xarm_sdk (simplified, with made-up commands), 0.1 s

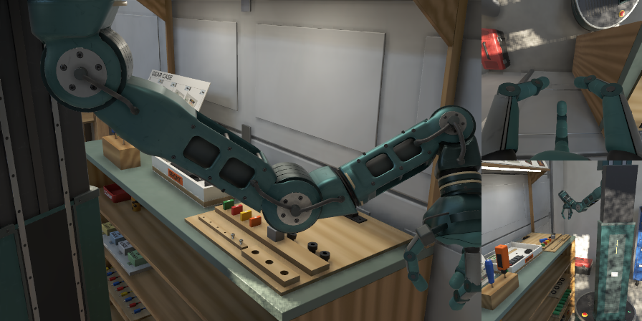R 520 273 958, -6 0 -100, -65 76 4, 48, tips 0 -33 153, 28 16 153, -28 16 152. Base. Camera 605 -444 1389, -51 80 -32, 84 54 -1
arm.set_servo_cartesian([520.3, 272.9, 958.5, 178.0, -2.5, -139.7])
arm.set_gripper_position(276)
arm.move_thumb(0.0, -32.5, 152.8)
arm.move_index(27.9, 16.1, 152.6)
arm.move_middle(-27.9, 16.1, 152.4)
base.move(0.0, 0.0, 0.0)

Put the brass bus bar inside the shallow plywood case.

arm.set_servo_cartesian([519.5, 273.8, 958.6, 178.0, -2.5, -139.7])
arm.set_gripper_position(278)
arm.move_thumb(0.0, -32.7, 152.9)
arm.move_index(27.7, 15.9, 152.4)
arm.move_middle(-28.3, 16.2, 152.5)
base.move(0.0, 0.0, 7.1)
